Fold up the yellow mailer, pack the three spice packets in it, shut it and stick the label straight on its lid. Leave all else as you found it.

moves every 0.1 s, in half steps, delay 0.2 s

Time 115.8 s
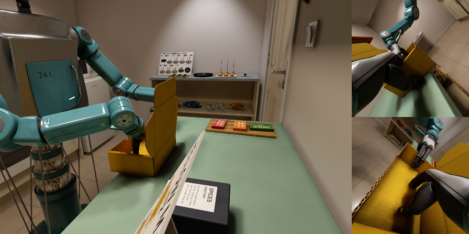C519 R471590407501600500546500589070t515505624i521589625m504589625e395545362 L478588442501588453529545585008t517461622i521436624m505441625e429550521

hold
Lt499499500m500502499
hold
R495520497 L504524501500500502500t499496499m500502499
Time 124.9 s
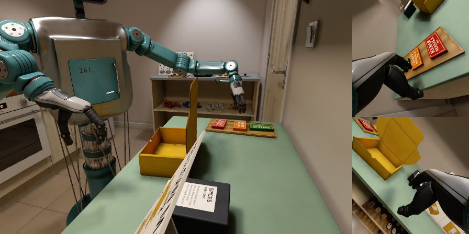C519 R439554368510599499599490488070t515505624i521589625m504589625e349538387 L581577497517599498502502600070t515496624i521411625m504411625e508524551

B505533456
B504525466
B503517477
B501508488
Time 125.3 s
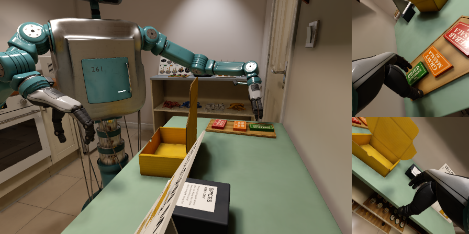C519 R433554371510599497596490472070t515505624i521589625m504589625e347538405 L593577476516599495518502598070t515496624i521411625m504411625e531524539

hold
hold
hold
hold
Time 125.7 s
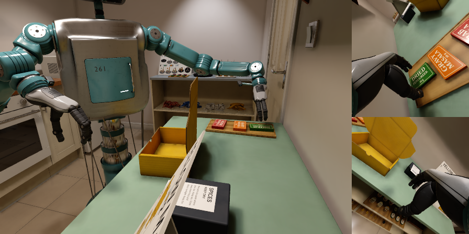C519 R431554371510599497595490469070t515505624i521589625m504589625e347538410 L595577472516598495521502598070t515496624i521411625m504411625e537524535

hold
hold
L499500476500504500500t500502500i500498500m500498500
L497500458500508500500
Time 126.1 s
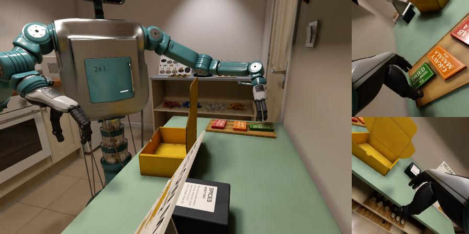C519 R431554371510599497595490469070t515505624i521589625m504589625e346538410 L595577472516598494521502598070t515496624i521411625m504411625e536524536

L498498466
L499498486
hold
hold
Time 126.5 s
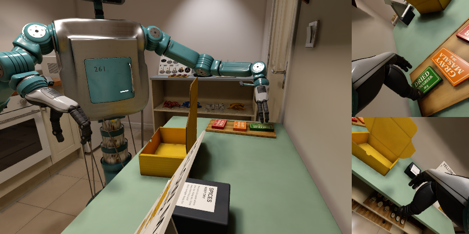C519 R431554371510599497595490469070t515505624i521589625m504589625e347538410 L594577466516598494525502597074t515497624i522409625m504409625e537524530

L499528506
L497552513
L496560511500498500500
L499552504
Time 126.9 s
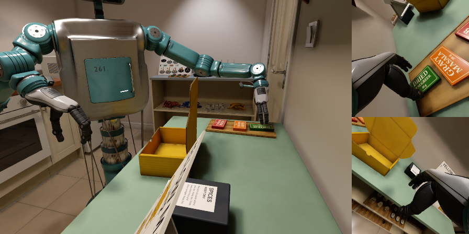C519 R431554371510599497595490469070t515505624i521589625m504589625e347538410 L594581466516598494525502597074t515497624i522409625m504409625e537524529

L500532498
hold
hold
hold
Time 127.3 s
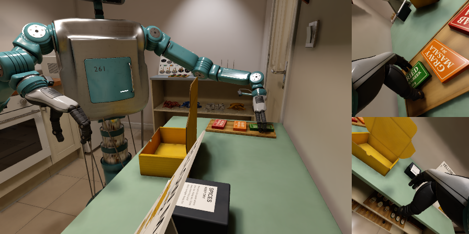C519 R431554371510599497595490469070t515505624i521589625m504589625e347538410 L594589467516598494524502597075t515498624i522409625m504409625e535528527

L500504502t500494500i500505500m500505500
hold
Lm500505500
Lt500494500i500505500m500505500
Lt500494500i500505500m500505500
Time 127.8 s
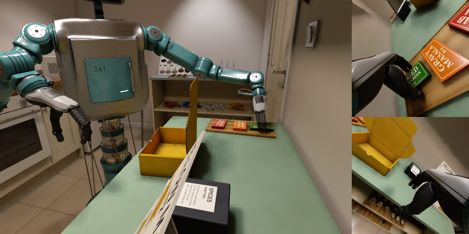C519 R431554371510599497595490469070t515505624i521589625m504589625e347538410 L594589467517598494524502597069t515496624i521411625m504412625e535528527

Lt500494500i500505500m500505500
Lt500494500i500505500m500505500
Lt500494500i500505500m500505500
Li500505500m500505500
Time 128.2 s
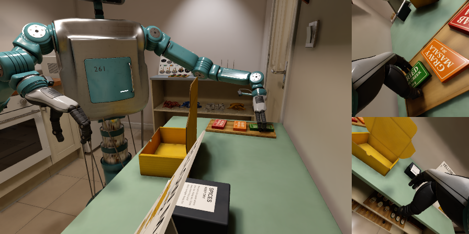C519 R431554371510599497595490469070t515505624i521589625m504589625e347538410 L594589467516598494524502597061t515492624i521415625m504418625e535528527

Lt501499500i500505500m501500500
Li500505500
Li500505500m500499500
Li500505500
L500506502500500500500i500505500
Lt501494501i500503500m500502500
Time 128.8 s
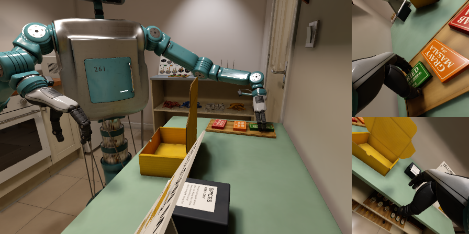C519 R431554371510599497595490469070t515505624i521589625m504589625e347538410 L594589467516598494524502597055t514491624i521421626m504421625e535528527

Lt501484499i500508499m500505499
Lt502476497i500513498m500507499
Lt502474496i499515497m500508498
Lt502474496i499517497m500509498
L498506500
hold
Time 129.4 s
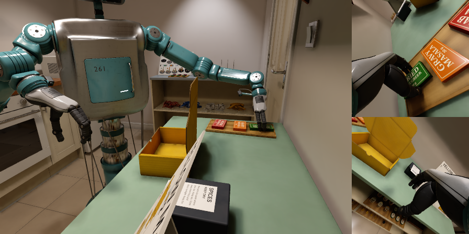C519 R431554371510599497595490469070t515505624i521589625m504589625e347538410 L594589467517598494524502597050t515488624i521423625m504422625e535528527

Lt502474495
hold
L496486501
L492450502
L480412502
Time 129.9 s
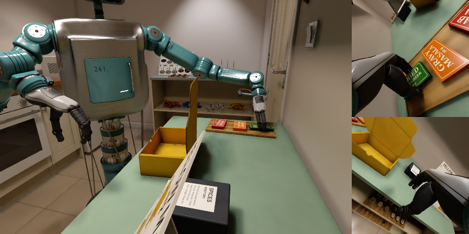C519 R431554371510599497595490469070t515505624i521589625m504589625e347538410 L594589467517598494524502597050t514488624i521423625m504423625e535528527

L456392506500498500500
L438384506500496500500
L429380505498496502500
L426380506498496502500e503430571
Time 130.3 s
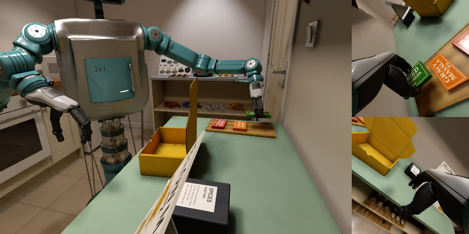C519 R431554371510599497595490469070t515505624i521589625m504589625e347538410 L587570468517598494522502597050t514487624i521423625m504423625e536524539

L426380506500496502500e502432557
L421390495500496502500e502448536
L411408477498496502500e504460518
L417434469498496502500e507466503
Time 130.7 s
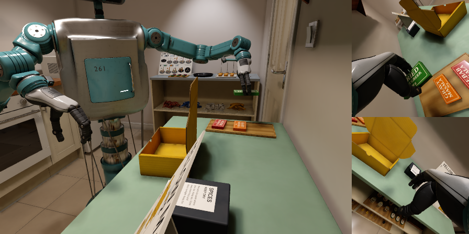C519 R431554371510599497595490469070t515505624i521589625m504589625e347538410 L572545469518598495519502598050t514487624i521423625m504423625e536511554

L436460471e509468496
L453478474500498502500e511464493
L459484472
L459482474e509456494
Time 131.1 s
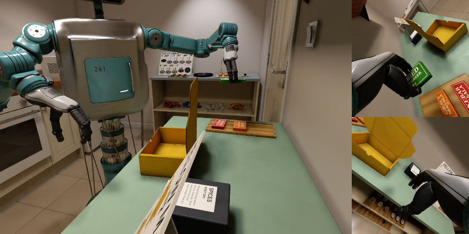C519 R431554371510599497595490469070t515505624i521589625m504589625e347538410 L556533463517598495517502599050t514487624i521423625m504423625e537503556

L456482475498498500500e508492482
L441478464e510556455
L424472451500498502500e515580421
L411464442500496502500e515570400
